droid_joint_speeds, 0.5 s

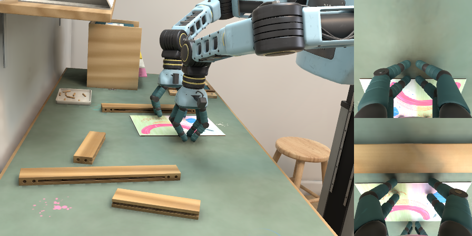R joints 90 47 -112 99 -86 61 42, 465 -172 18, -2 17 -98, -99 -14 0, 60, tips 18 -38 131, 19 38 131, -19 38 131, -19 -38 131. L joints 86 15 -107 90 -95 72 84, 439 10 15, 0 0 -100, 99 14 0, 8, tips 19 12 131, 19 -12 131, -19 -12 131, -19 13 131. Torso joints 673. Base. Camera 641 1026 396, -16 -94 -31, -99 13 10

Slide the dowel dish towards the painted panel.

[0.15, 0.08, 0.08, 0.11, 0.09, 0.18, 0.02, 0.47, 0.000, 0.000, 0.000, 0.000, 0.002, 0.000, 0.000, 0.000, 0.000, 0.000, 0.000, 0.000, 0.14, 0.06, 0.11, 0.11, 0.12, 0.14, 0.01, 0.93, 0.000, 0.000, 0.000, 0.000, 0.000, 0.000, 0.000, 0.002, -0.001, 0.000, -0.003, -0.001, 0.000, 0.000, 0.000, 0.000]
